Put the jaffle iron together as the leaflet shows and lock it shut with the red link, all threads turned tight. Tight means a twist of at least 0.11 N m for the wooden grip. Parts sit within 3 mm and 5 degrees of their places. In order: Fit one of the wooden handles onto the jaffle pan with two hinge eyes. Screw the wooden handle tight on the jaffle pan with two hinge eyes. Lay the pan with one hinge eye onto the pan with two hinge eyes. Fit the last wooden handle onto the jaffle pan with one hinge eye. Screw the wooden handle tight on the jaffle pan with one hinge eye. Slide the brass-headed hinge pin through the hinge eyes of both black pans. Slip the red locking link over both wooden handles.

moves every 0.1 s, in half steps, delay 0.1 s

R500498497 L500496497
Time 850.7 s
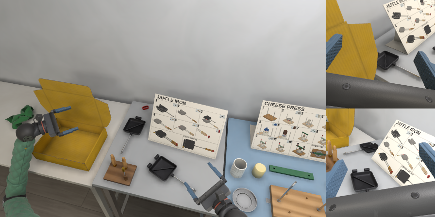C546 R533703357450507586577458548110e602793239 L386710438587507549543539419110e288814373

R500496497
R500490497e498496503 L500490497e499492502
R501484496e498490503 L500482497e500484500
R501476496e497482500 L501474496e500476500
R501470496e499474502 L501468496e500470500
R501462498e499468502 L500462497e502464501
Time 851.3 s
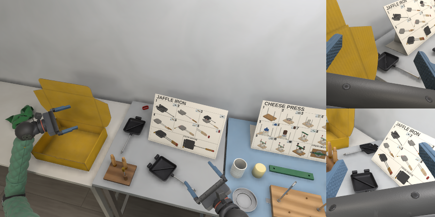C546 R533699357450507586577458548110e602789239 L386706438587507549543539419110e288810373

R501456498e498462503 L501456498e500458503
R500450497e499456504 L501450498e498450503
R500444497e501452508 L501442496e495444507
R501444496e501452508 L501442496e497444508
R501448496e500456507 L500448497e498450506
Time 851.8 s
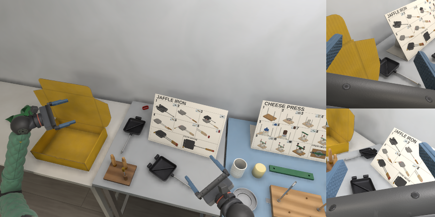C546 R533687357450507586577458548110e602776240 L386694438587507549543539419110e287797374

R501454496e499460504 L500454497e499454502
R500456497e499462504 L500454497e499456502
R500458497e498464503 L500456497e500458500
R501456498e498460503 L500454497e500456500
R502454497e498460503 L501454496e500456500
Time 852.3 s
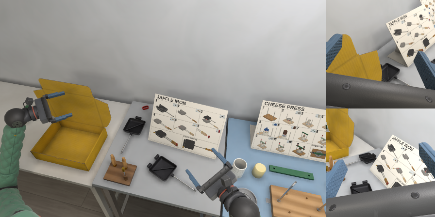C546 R533675357450507586577458548110e603765240 L386682438587507549543539419110e287786374

R501454496e499460502 L501454496e502456501
R501452496e499460504 L501452496e500454503
R500454497e498460503 L500454497e499454502
R500452497e499458504 L501452498e499452502
R500456497e499460502 L500454497e500454500
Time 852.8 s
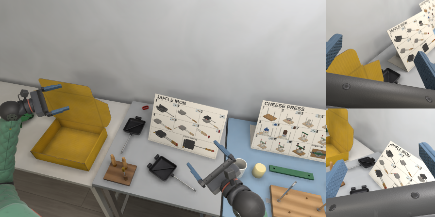C546 R533665357450507586577458548110e603756240 L386672438587507549543539419110e287776374

R501454496e498460503 L501452496e500454503
R501454496e498460503 L501452496e500454503
R501450496e499458504 L500450497e499450504
R501454496e499460504 L500454497e499454502
R501456496e498462503 L501456496e499456502
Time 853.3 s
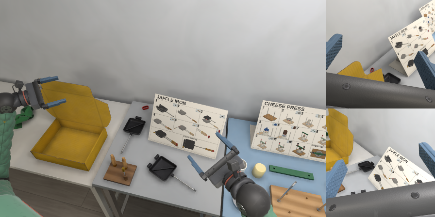C546 R533652357450507586577458548110e603742240 L386659438587507549543539419110e287762374

R501458498e498464503 L501458496e500458500
R500456497e498462506 L500454497e500456503
R501454496e498460503 L500454497e500454503
R501454496e498460503 L501452496e499452502
R501456496e498460503 L501454496e499454502
